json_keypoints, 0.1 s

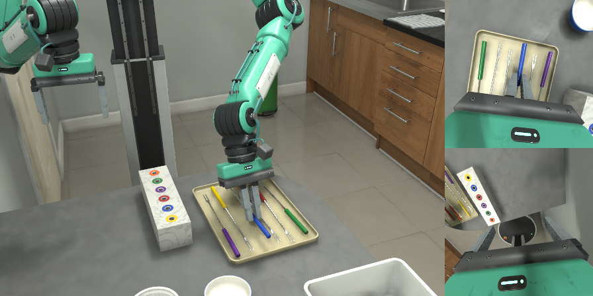R 533 -120 258, 0 0 -100, 0 -100 0, 110. L 666 225 40, 37 9 -92, 22 -98 -1, 8. Camera 1436 57 649, -86 12 -49, 16 99 -4
{"right": {"points": [533.2, -119.7, 377.5, 533.0, -54.9, 257.4, 533.0, -184.9, 257.6]}, "left": {"points": [621.2, 214.5, 151.1, 669.2, 211.3, 40.3, 663.0, 239.1, 40.4]}}

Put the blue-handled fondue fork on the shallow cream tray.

{"right": {"points": [532.8, -119.9, 377.7, 532.7, -55.0, 257.7, 532.7, -185.0, 257.8]}, "left": {"points": [623.1, 214.3, 136.9, 667.8, 215.1, 25.0, 663.4, 234.7, 25.2]}}
